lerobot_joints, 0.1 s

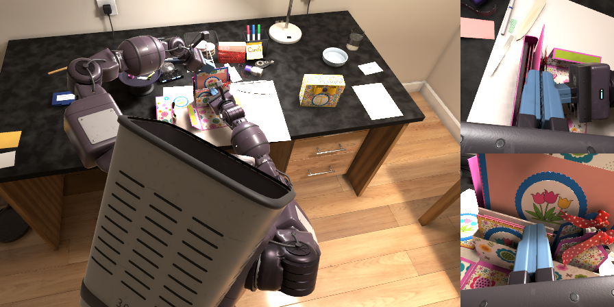R joints 106 -1 -40 56 -148 21 -18, 807 373 826, 48 86 -16, 85 -41 33, 0. L joints -17 117 55 89 -39 37 -43, 823 404 928, 55 -53 -64, -67 -74 5, 1. Torso joints 26. Camera -81 -234 1843, 52 30 -80, 54 -84 4
{"right_j1.pos": 105.7, "right_j2.pos": -1.4, "right_j3.pos": -39.6, "right_j4.pos": 56.3, "right_j5.pos": -148.0, "right_j6.pos": 21.0, "right_j7.pos": -17.7, "right_grip.pos": 0, "left_j1.pos": -16.9, "left_j2.pos": 116.9, "left_j3.pos": 55.5, "left_j4.pos": 88.6, "left_j5.pos": -39.3, "left_j6.pos": 37.5, "left_j7.pos": -43.2, "left_grip.pos": 1, "t1.pos": 25.9}

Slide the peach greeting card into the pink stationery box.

{"right_j1.pos": 105.8, "right_j2.pos": -1.3, "right_j3.pos": -39.7, "right_j4.pos": 56.3, "right_j5.pos": -148.0, "right_j6.pos": 21.1, "right_j7.pos": -17.7, "right_grip.pos": 0, "left_j1.pos": -18.9, "left_j2.pos": 117.3, "left_j3.pos": 54.6, "left_j4.pos": 89.1, "left_j5.pos": -37.1, "left_j6.pos": 34.9, "left_j7.pos": -46.0, "left_grip.pos": 0, "t1.pos": 25.7}
